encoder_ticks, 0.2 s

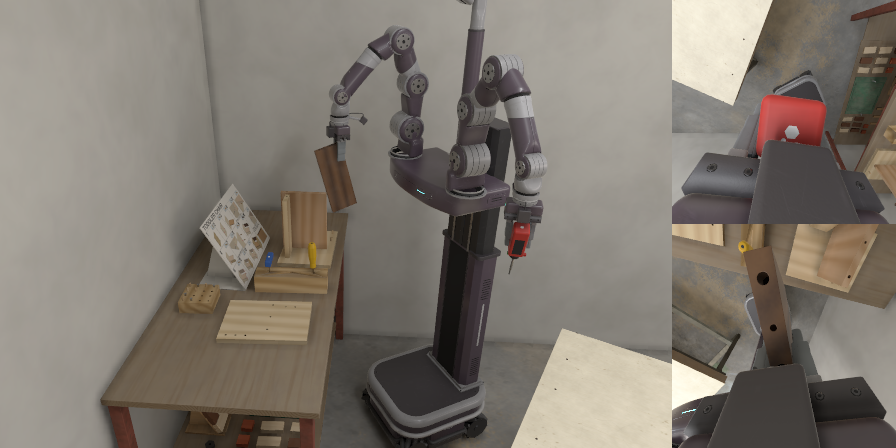R joints 8 -4 14 127 0 43 -3, 317 -222 1252, 0 -1 -100, -9 -100 1, 22. L joints 85 1 25 121 1 32 -35, 88 475 1192, 1 0 -100, 77 -64 0, 46. Torso joints 917. Base. Camera 1088 1449 1908, -37 -81 -45, -91 41 0
2145,1997,2213,3495,2045,2535,2014,22,3012,2061,2333,3424,2056,2416,1651,46,917,0,0,2048

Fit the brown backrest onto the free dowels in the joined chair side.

2152,1995,2213,3496,2048,2535,2005,0,3013,2053,2333,3431,2055,2416,1651,36,918,-6,-10,1992
